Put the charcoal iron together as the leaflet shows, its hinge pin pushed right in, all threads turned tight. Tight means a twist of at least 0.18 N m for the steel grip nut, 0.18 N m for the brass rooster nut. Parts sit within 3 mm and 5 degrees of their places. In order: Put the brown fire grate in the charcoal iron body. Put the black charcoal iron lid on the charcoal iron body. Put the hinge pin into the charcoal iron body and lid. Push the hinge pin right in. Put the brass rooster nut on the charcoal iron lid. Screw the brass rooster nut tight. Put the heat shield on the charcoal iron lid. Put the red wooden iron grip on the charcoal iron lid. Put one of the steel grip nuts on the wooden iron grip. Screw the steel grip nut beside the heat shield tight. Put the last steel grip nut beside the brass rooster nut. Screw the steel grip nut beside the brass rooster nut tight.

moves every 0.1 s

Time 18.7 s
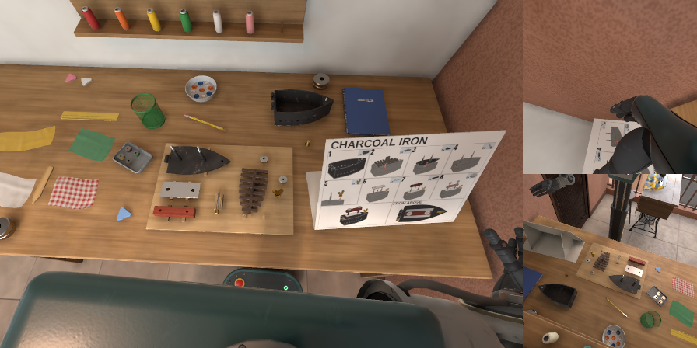C565 R611614274490487599596525513096t515488623i521606624m504606625r487607622l472604602e622544225 E505565

R499500500
B500502501
B500509503
R498499500 B500518507
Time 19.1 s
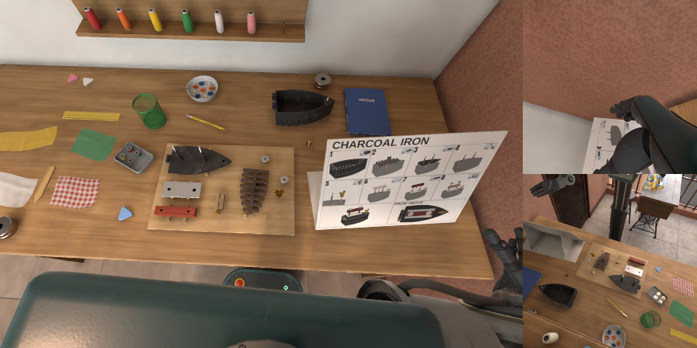C565 R610614274490487599596525513096t515488623i521606624m504606625r487607622l472604602e621544225 E505565

B500529510
B500538514
B500546517
B499553520
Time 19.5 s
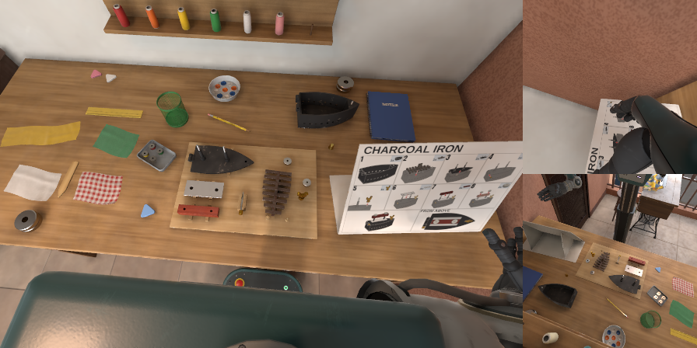C565 R610614274490488599596525513096t515488623i521606624m504606625r487607622l472604602e624544224 E505565

B499560522
B499565524
B499569525
B499572526
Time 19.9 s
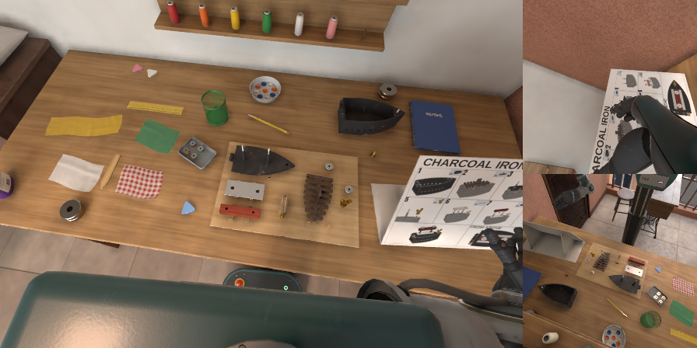C565 R610614274490488599596525513096t515488623i521606624m504606625r487607622l472604602e625544223 E505565

B499575527
B499576528
B499575528
B499573527
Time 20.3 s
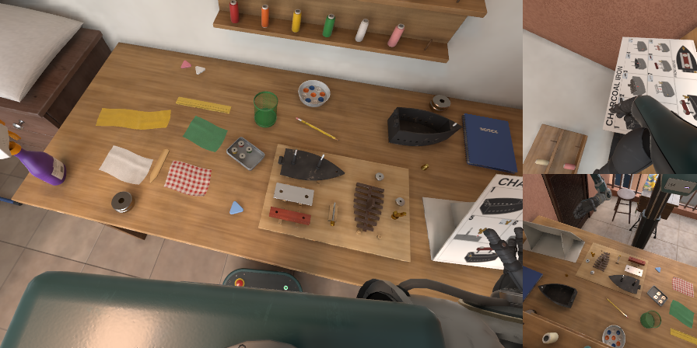C565 R611614274490488599596525513096t515488623i521606624m504606625r487607622l472604602e622544225 E505565

B499570526
B499566524
B499560522
B499553520
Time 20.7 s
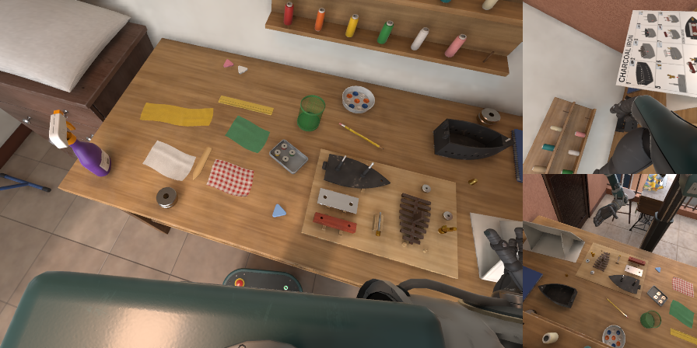C565 R611614274490488599596525513096t515488623i521606624m504606625r487607622l472604602e625544223 E505565

B499546517
B500538514
B500530511
B500520508
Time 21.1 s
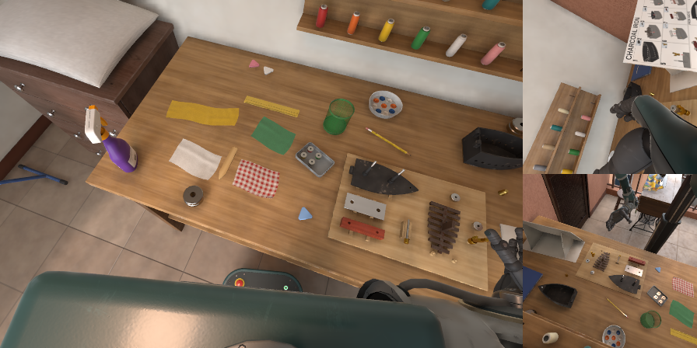C565 R611614274490488599596525513096t515488623i521606624m504606625r487607622l472604602e624544224 E505565

B500510504
hold
hold
hold
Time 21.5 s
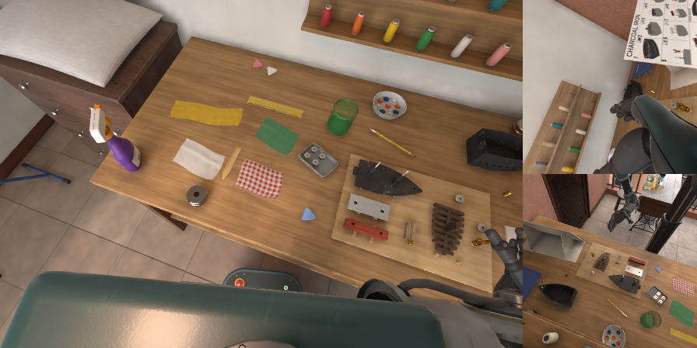C565 R611614274490487599596525513096t515488623i521606624m504606625r487607622l472604602e622544225 E505565

hold
hold
hold
hold
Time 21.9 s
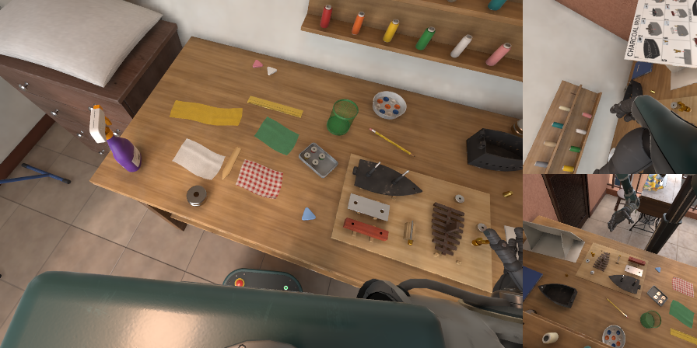C565 R611614274490488599596525513096t515488623i521606624m504606625r487607622l472604602e622544225 E505565

hold
hold
Rr500498500
Ri501500500m501500500r500475500l501490505
Ri502500500m502500500r501445484l504460505
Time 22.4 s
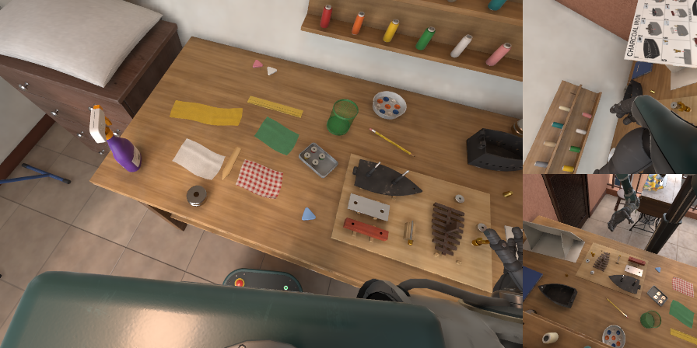C565 R611614274490488599596525513096t515488623i522605624m504606625r487591622l472598605e622544225 E505565

Ri502500500r502441459l507438483
Rr502462446l506448457
Rr501487462l503476456
Rl500498475
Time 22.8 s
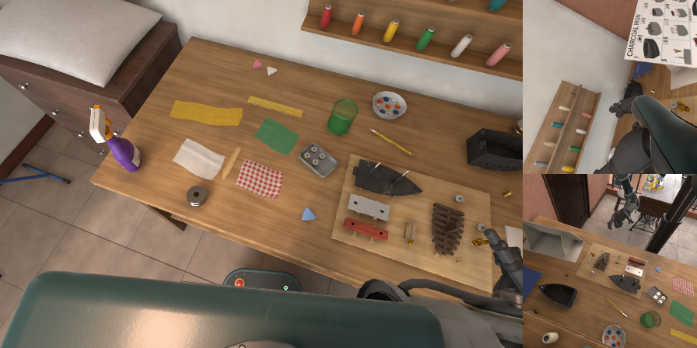C565 R611614274490488599596525513096t515488623i523606624m506606625r489540570l479538570e622544225 E505565

Rr501500496l500501491
Rl501500496
R499499500501500501500l501500498
R501499501502501502500l500500499
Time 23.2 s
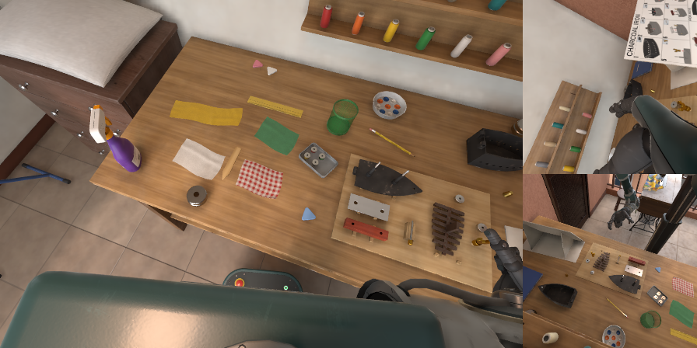C565 R611614274490487599596526513096t515488623i523606624m506606625r490540566l479539560e622544225 E505565

R504500503504503504500
R506500505506504507500
R508500507508505510500
R511500508510506513500
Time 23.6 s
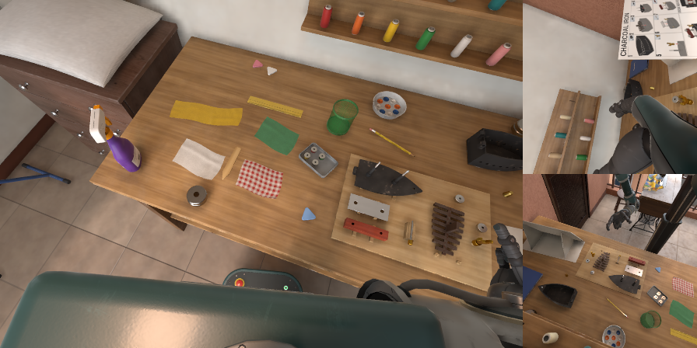C565 R614613276498477597593535510096t515488623i523606624m506606625r490540566l478539560e622546225 E505565

R513500509512507515500
R516500509515508517500
R517500510518509519500
R519500511520510521500
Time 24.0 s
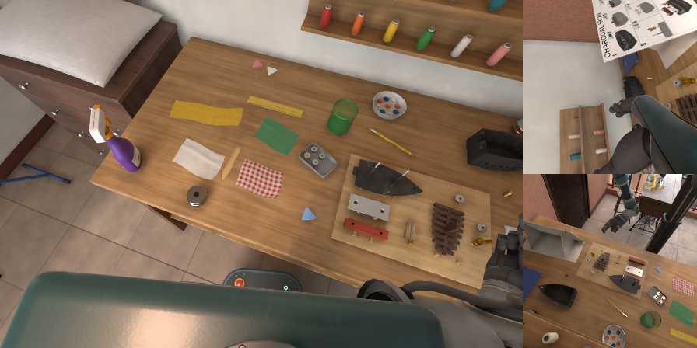C565 R621613279514460591585552510096t515488623i523606624m506606625r490540566l478539560e622549226 E505565

R519500512522510523500
R520501512525511524500
R520502512528511525500
R520502513530511526500
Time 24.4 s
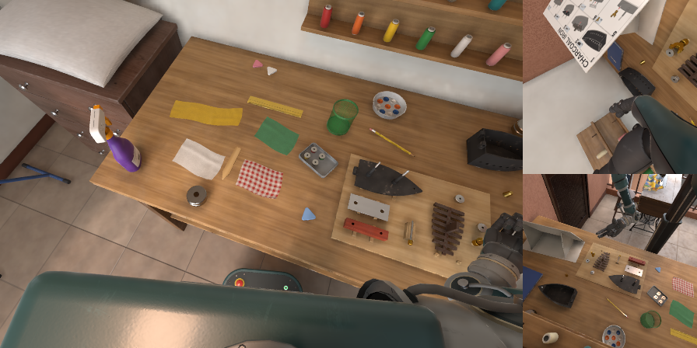C565 R632613283546440565563574523096t515488623i523606624m506606625r490540566l478539560e622553227 E505565

R520502514532511526500
R518504514535512527500
R516504515537512527500
R514504517539512527500e500509510
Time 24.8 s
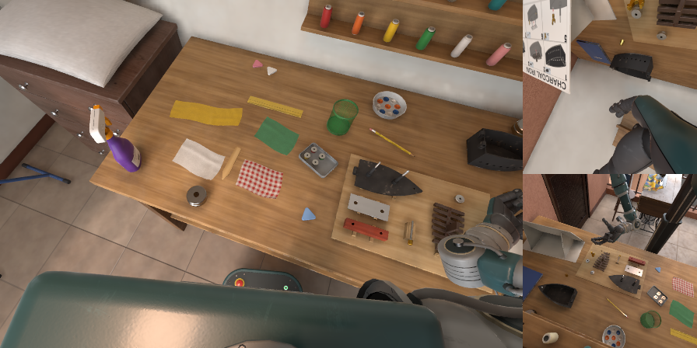C565 R641614288577441525540575553096t515488623i523606624m506606625r490540566l478539560e622557230 E505565

R512504519540511526500e500507512
R509504521541511525500e500505515
R506504522542512524500e501502517
R503502523542512523500e500501517
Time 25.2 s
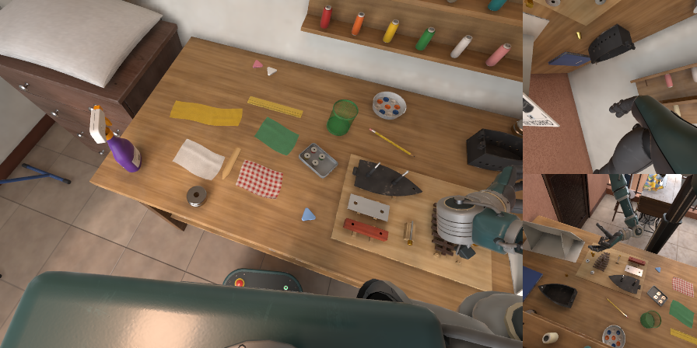C565 R645618294593465488530551580096t515488623i523606624m506606625r490540566l478539560e622559236 E505565

R500500525542512522500e500499515
R498498526542512521500e499499514
R496496527541513520500e499498515
R494494528539512518500e499497514
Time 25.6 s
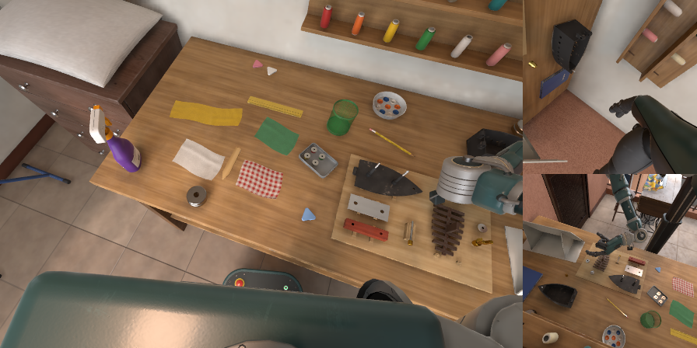C566 R645619305591515462538504592096t515488623i523606624m506606625r490540566l478539560e622559242 E505565

R493492528538512517500e499496513
R492491527536512515500e499495513
R492489526533512514500e499494512
R492488524530511513500e499494510
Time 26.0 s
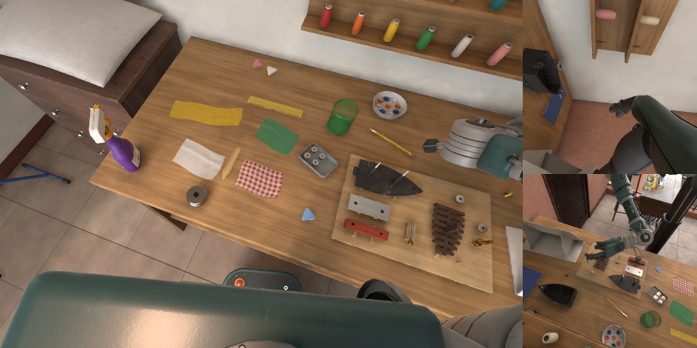C566 R641616316577552464556472578096t515488623i523606624m506606625r490540566l478539560e621557248 E505565

R492487523528510512500e499493509
R492487520525509510500e499493508
R492487517522509509500e499495507
R493488514518508507500e499496506
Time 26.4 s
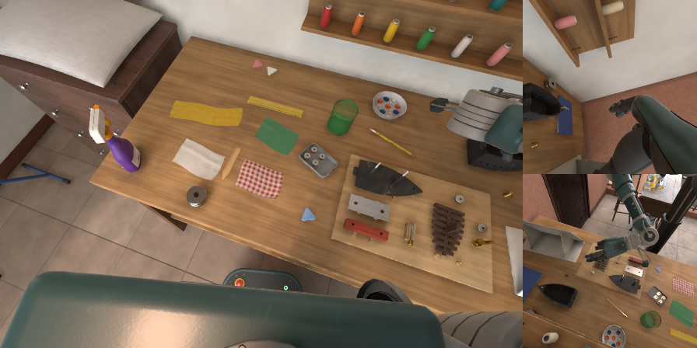C566 R638612325564573476570458558096t515488623i523606624m506606625r490540566l478539560e621554251 E505565

R494490512515506506500e499497505
R495492509512505504500e499497505
R496494506508503503500e500497502
R498496503505502502500
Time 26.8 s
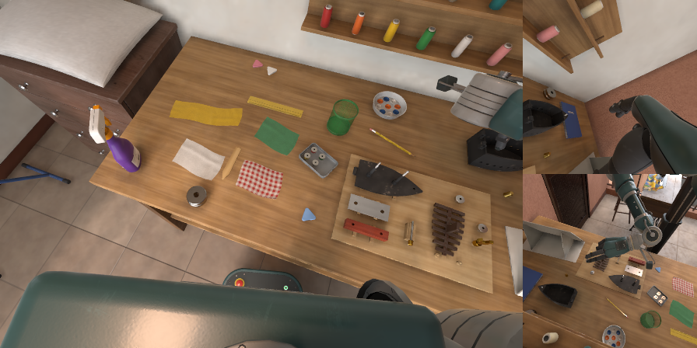C566 R637610328559579483575454547096t515488623i523606624m506606625r490540566l478539560e620553253 E505565

R498498500
hold
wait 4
R498498498
hold
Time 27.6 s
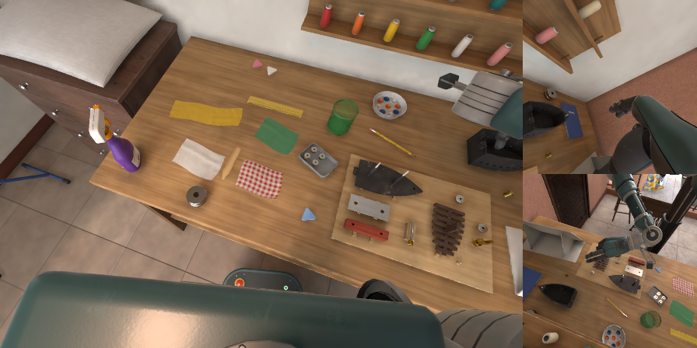C566 R636610329558580484576454546096t515488623i523606624m506606625r490540566l478539560e620553253 E505565

hold
hold
E498499
E484495
E457486
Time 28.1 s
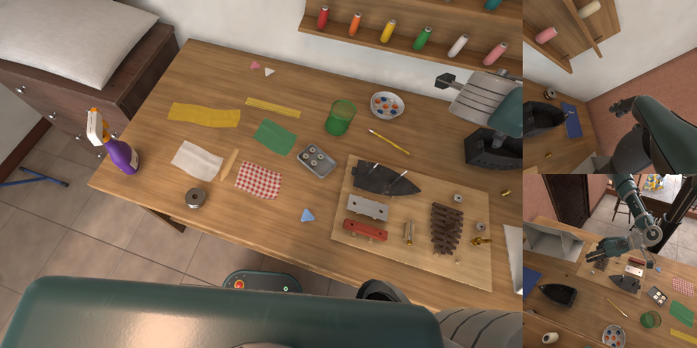C565 R634610332558580485575454548096t515488623i523606624m506606625r490540566l478539560e620553256 E503565

E423475
E389465
E364457
E350452
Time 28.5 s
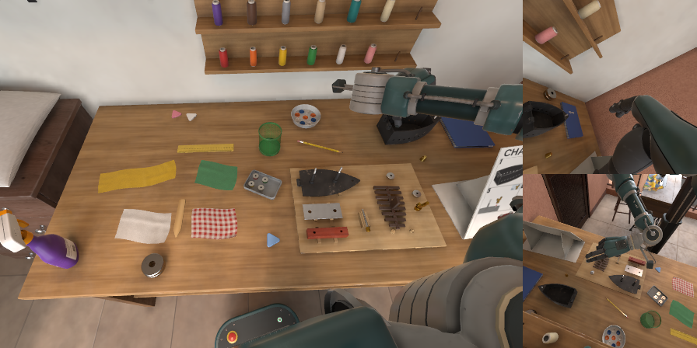C557 R579612378559580511548454575096t515488623i523606624m506606625r490540566l478539560e599555304 E478557

E350452
E362455
E387464
E422475
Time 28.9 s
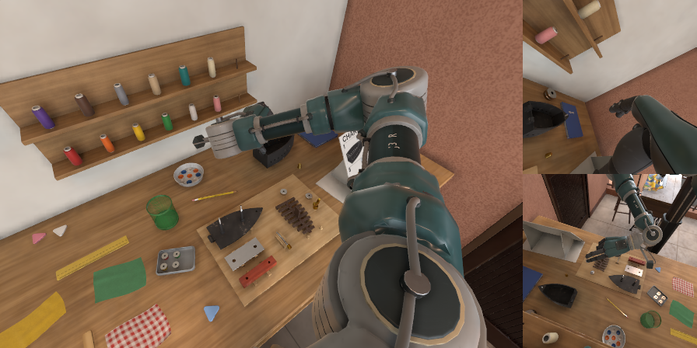C547 R490615397544580541501454589096t515488623i523606624m506606625r490540566l478539560e546558344 E446547

hold
hold
hold
hold
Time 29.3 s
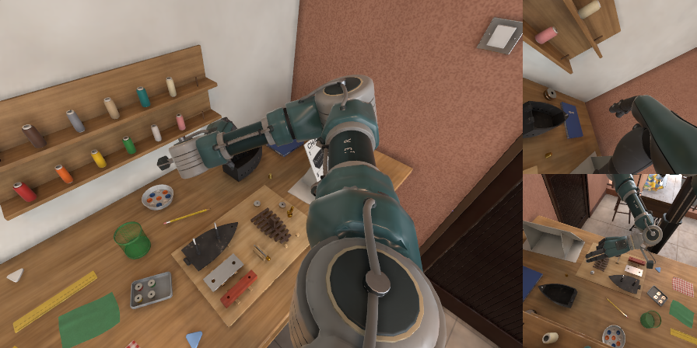C545 R473616395539580545492454589096t515488623i523606624m506606625r490540566l478539560e534559348 E440545

hold
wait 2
R504506497498504499500t500505501i500491501m500494500
R508513496496508499500t500511501i500486501m500489500
R511520494494512499500t500511501i501486501m500488500
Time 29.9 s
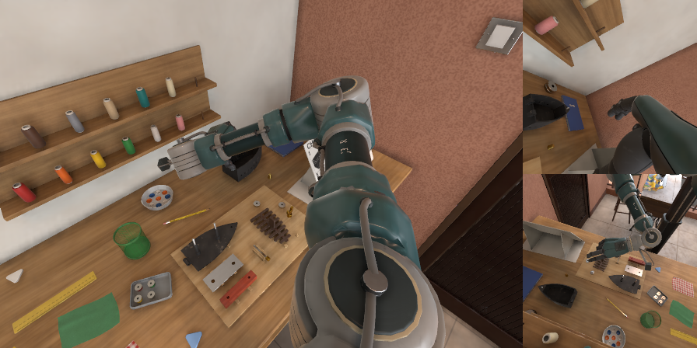C545 R475620394543581539498458591086t515496624i523594625m506598625r490540566l478539560e533560349 E440545

R514525494493515499500t500512500i501489500m500488500
R516529493492517499500t500512500i500489500m500488500
R518530492491518500500t500513500i500489500m500488500
R518530492491518501500t500513500i500489500m500488500
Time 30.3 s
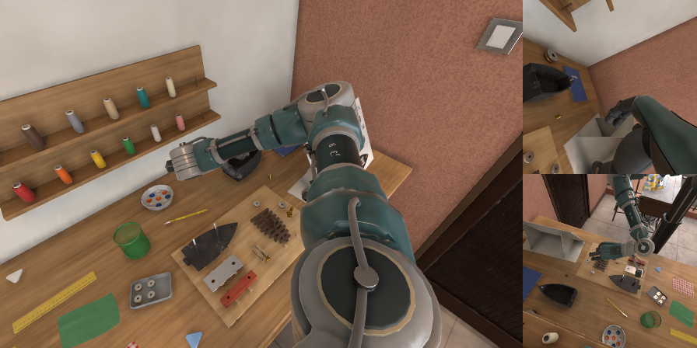C545 R482632391550585518519469593057t515510624i524580626m506583625r490540566l478539560e528563349 E440545

R518531492491518501500t500511500i500494500m500488500
R518531492491519501500t500509500i500494500m501495500e488507501
R518531491491519502500t500502500i500496500m501495500
R518530492492518503500t500502500m500497500
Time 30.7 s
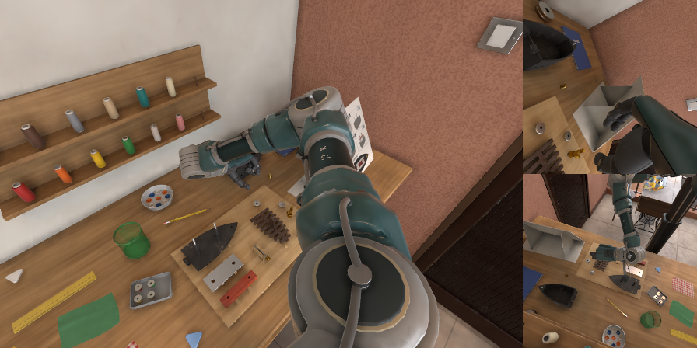C545 R489645387550586494544481588040t515519624i524573626m507574625r490540566l478539560e524565349 E440545

R518531491492518503500t500502500i500498500
R519531491492518503500t500510499i499494499m500495499r500500497l501500498
R518531491492518504500t500501500i500499500m500499500r499500500l500500499
R516527491493516504500t500499500i500501500m500501500
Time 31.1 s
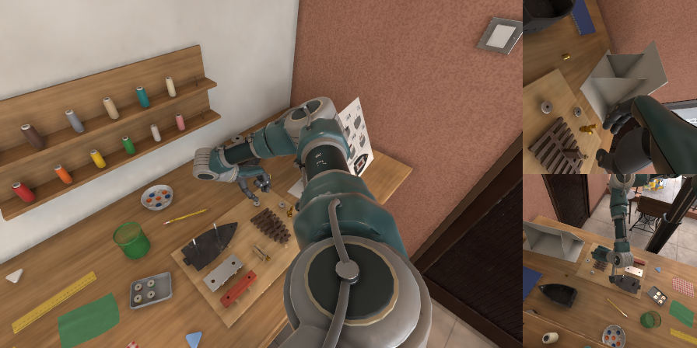C545 R496658384541587472565493575031t515524624i523570625m506571625r490540565l479539559e523570349 E440545

R513522492495513504500r500500501l500500501
R510516494496510503500i500502500
R507512496497507502500
R504506497498504502500
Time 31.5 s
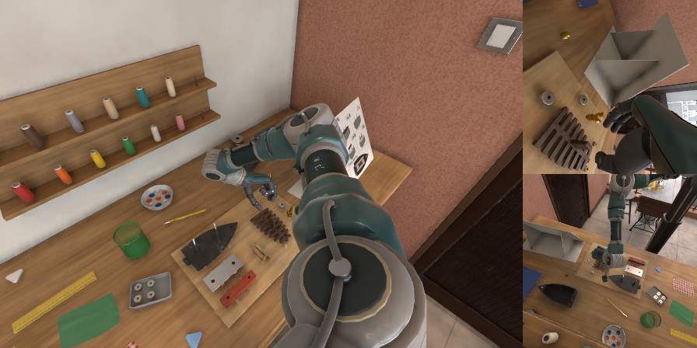C545 R499664382534586462575500566036t515521624i524572625m506573625r490540566l479539560e523573348 E440545

hold
hold
hold
hold
R502507496
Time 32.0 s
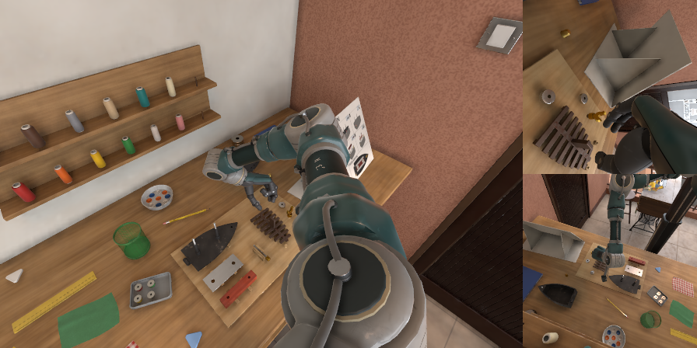C545 R499665382533586462575500566036t515521624i524572625m506573625r490540566l479539560e523574348 E440545

R505515494501501500500
R508523491
R509525490
R509525489e493510498
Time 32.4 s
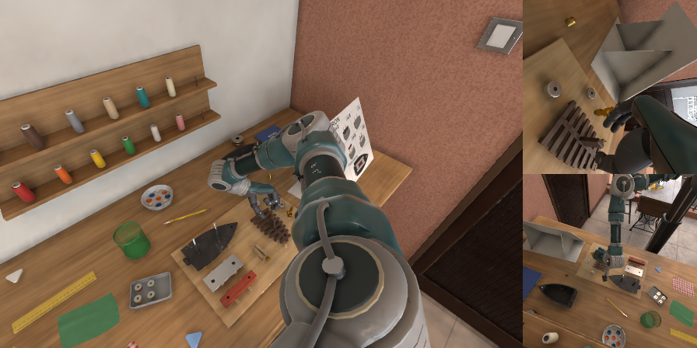C545 R502673379533587462576500565036t515521624i524572625m506573625r490540566l479539560e523577348 E440545

R508522489
R506515492
R504509494500501500500
R502503497
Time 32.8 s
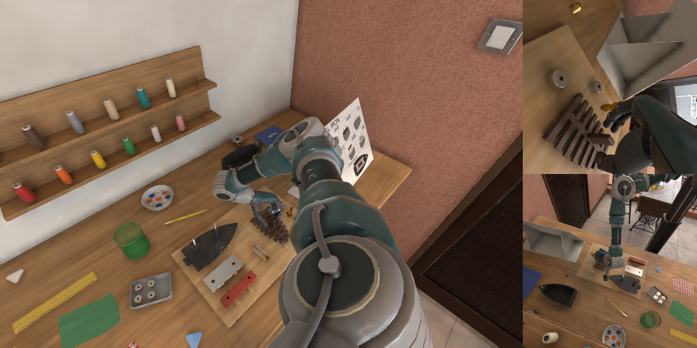C545 R504681376533587462576500565036t515521624i524572625m506573625r490540566l479539560e521580347 E440545

hold
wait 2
Rt500505500i500495500m500495500
hold
Rt500505500i500495500m500495500
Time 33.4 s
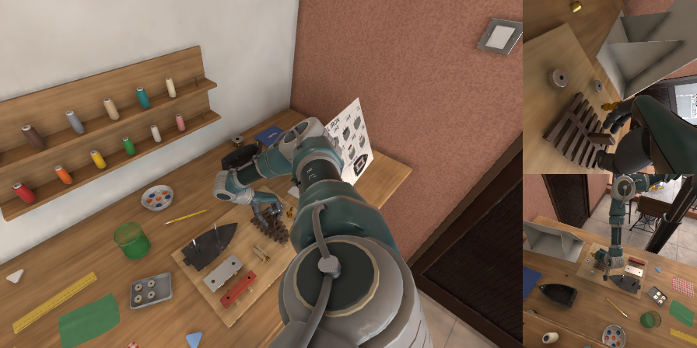C545 R504681376532587462576500565032t515523624i524570625m506570625r490540566l479539560e521580347 E440545

Rt500504500i500495500m500495500
Rt500504500i500495500m500495500
Rt500504500i500495500m500495500
Rt500504500i500495500m500495500
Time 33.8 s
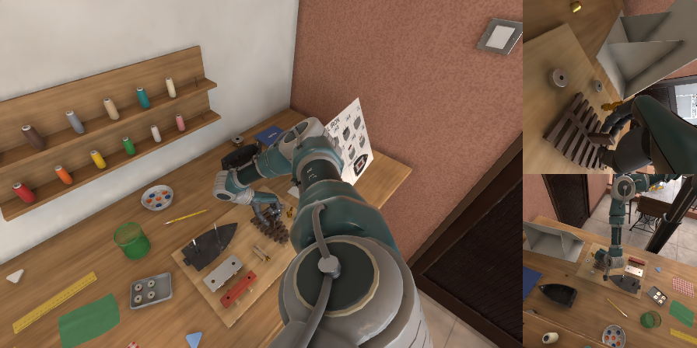C545 R504681376532587462576500565019t515529624i524563626m506563625r490540566l479539560e521580347 E440545

Rt500504500i500495500m500495500
Rt500504500i500494500m500495500
Rt500504500i500494500m500495500
Rt500504500i500499500m500500499
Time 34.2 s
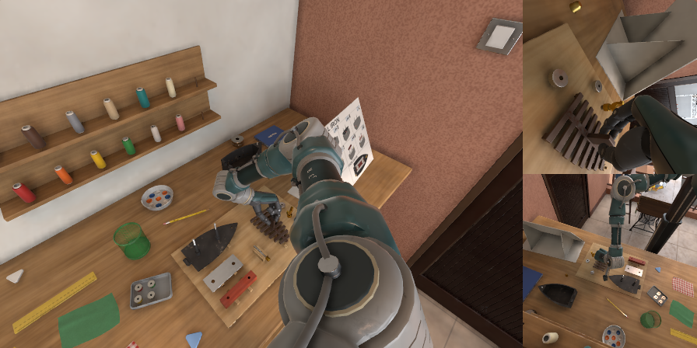C545 R505681376532587462576500565009t515534624i524557626m506558626r490540566l479539560e521580347 E440545

Rt500504500i500501499
Rt499505500m500502500
Rt500503499i499496499m500498500
Rt501510496i499491498m500493498r500500498l500500498
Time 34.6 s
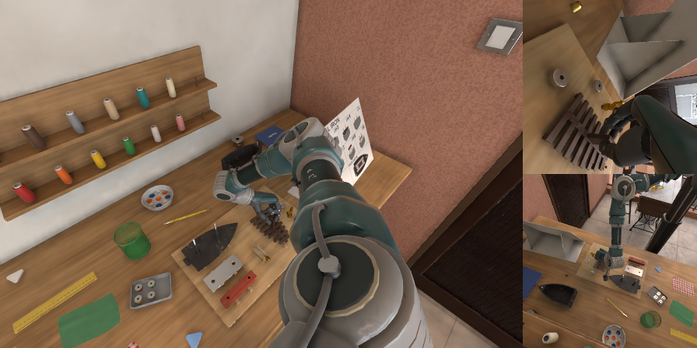C545 R504681376532587462576500565006t515537625i524558625m506559625r490540566l479539560e521580347 E440545

Rt502518492i498488496m499490495r500500497l501500497
Rt502520492i498488496m499491496
Rt502520492r500500497l501501497
Rr500500497
Rl500500498
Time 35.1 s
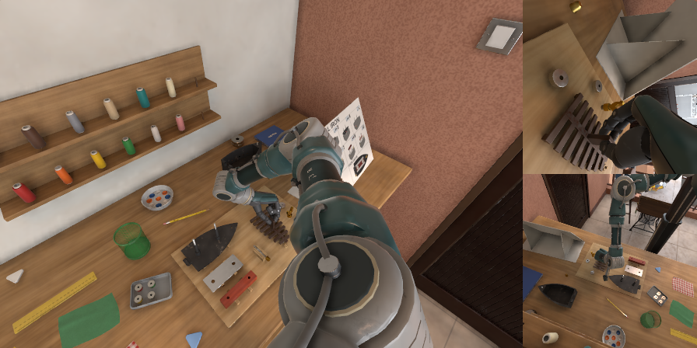C545 R504681376532587462576500565003t515538624i524556626m506556625r490540561l479540555e521580347 E440545

Rr500500497l500500498
hold
Rr500501497l500501498
hold
R500498498
R500495498i497488495r499501498l500501498
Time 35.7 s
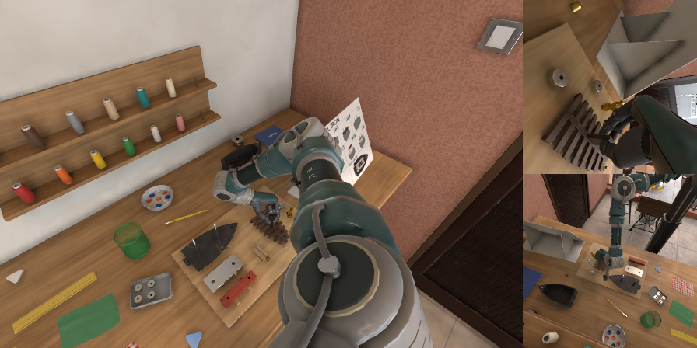C545 R504681376532587462576500565003t515538624i524556626m506556625r491541558l479541552e521580347 E440545

R500492499
R501489499
R501486499r500502499
R500483499
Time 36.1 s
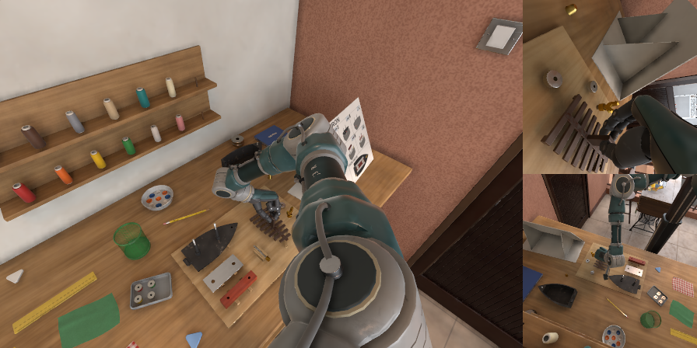C545 R505677376532587462576500565003t515538624i524555625m506556625r490542556l478541551e523578347 E440545

R500477499
R500471499
R501461499
R500453500500499500500
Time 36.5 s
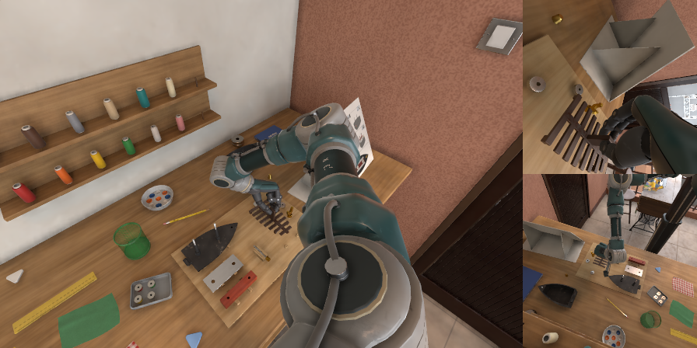C545 R504664376532587462576500565003t515538624i524555625m506556625r490543556l478541551e529573348 E440545

R498450505500496500500
R494456515500490500500
R491464524500485499500
R489471528500482499500
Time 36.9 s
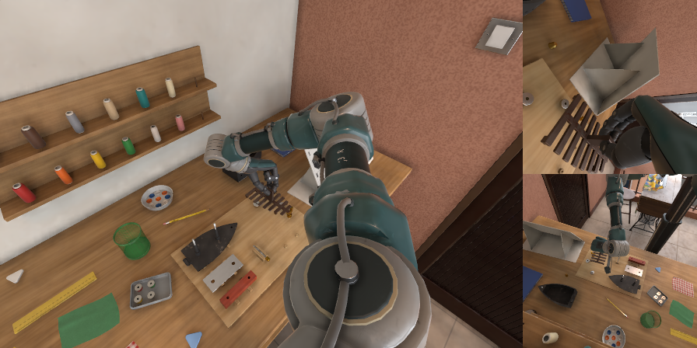C545 R502649382537587466568500574003t515538624i524555625m506556625r490543556l478541551e534567348 E440545

R489475529500481500500
R489476529500480500500
R490476529500481500500
R489476529500481500500e499492501
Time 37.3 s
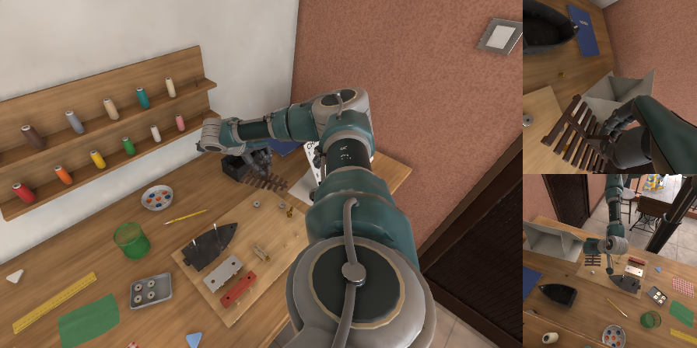C545 R498638396546586478543500590003t515538624i524555625m506556625r490543556l478541551e534564348 E440545

R489476529500481501500e500490501
R488476529501480501500
R488476529501480500500
R488476528500480500500
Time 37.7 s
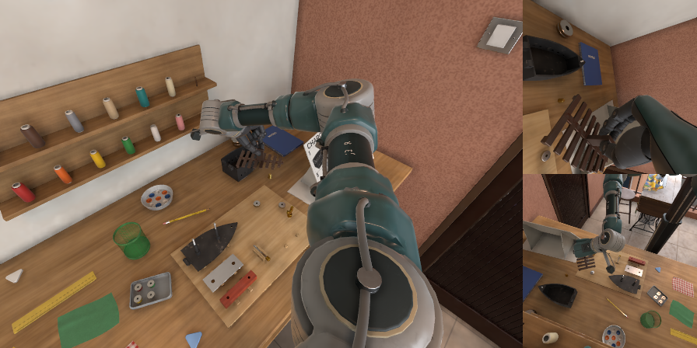C545 R493629409550586492516500599003t515538624i524555625m506556625r490543556l478541551e534561348 E440545

R488476528500481500500
R488476528500481501500
R488476528500481501500
R488476528501480501500
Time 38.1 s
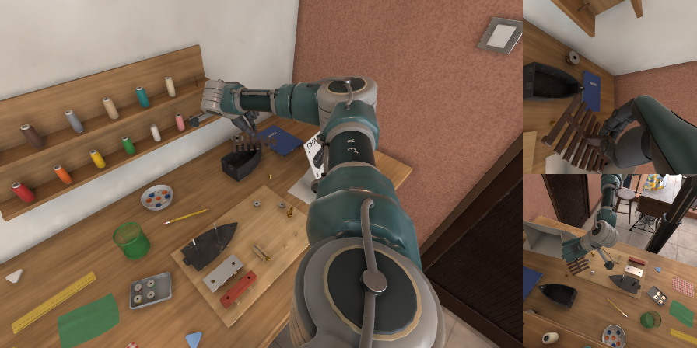C545 R488620422550587505490501599003t515538624i524555625m506556625r490543556l478541551e535559348 E440545

R488476528501480500500
R488476528500480500500t502519493i497487495
R487476528500481501500
R487476528500481501500
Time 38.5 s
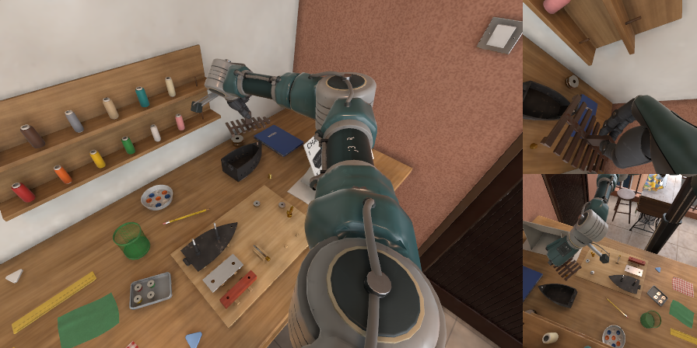C545 R483611435546587518463500593003t515538624i524555626m506556625r490543556l478541551e533558348 E440545

R487476527501481500500
R487475527501480500500
R487476526500480501500
R489477525500482501500
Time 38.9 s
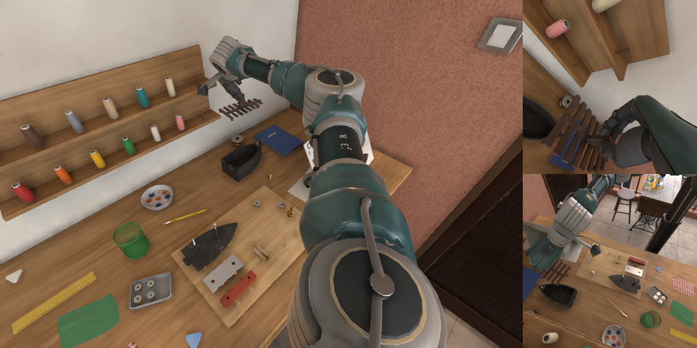C545 R478603445541587529442500581003t515538624i524555626m506556625r490543556l478541551e528556349 E440545

R490480522500484501500
R491483517501486500500
R493486512501489500500
R495490507500493500500
